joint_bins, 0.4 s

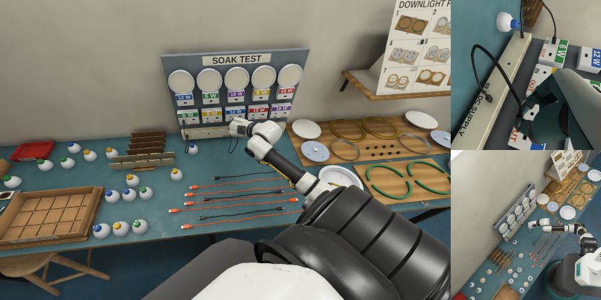R joints -5 40 104 27 -35 -54, 507 -454 147, 60 -55 -57, 66 75 -3, 0, tips 15 37 124, 16 58 126, 6 45 63, -10 43 56, -22 41 51. Torso joints 438. Base. Head -36 50. Camera 53 -51 717, 52 -38 -77, -59 -81 0

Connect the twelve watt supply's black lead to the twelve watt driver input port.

158 130 102 209 125 39 0 128 129 129 128 128 128 128 128 128 128 128 128 128 128 128 128 128 128 128 128 128
